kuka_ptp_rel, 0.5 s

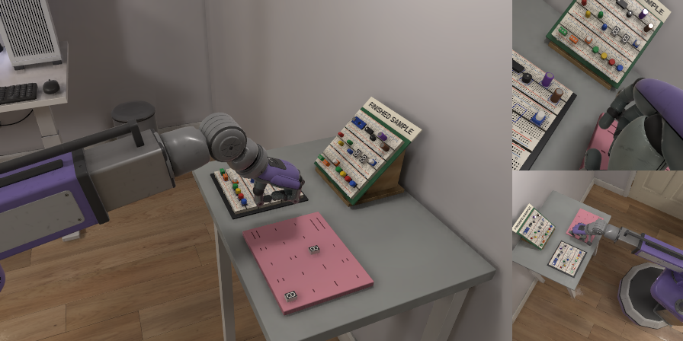R joints -21 97 90 1 -57 6, 683 273 856, 2 9 -100, 96 29 5, 11, tips 18 27 103, 18 69 105, 6 36 86, -8 32 78, -18 33 70. Torso joints 480. Camera 597 -387 1379, 5 83 -56, 100 -7 -1

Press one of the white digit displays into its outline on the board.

PTP_REL {A1 10.63, A2 0.68, A3 -26.9, A4 5.62, A5 -2.35, A6 -12.75}
GRIP(10.6)
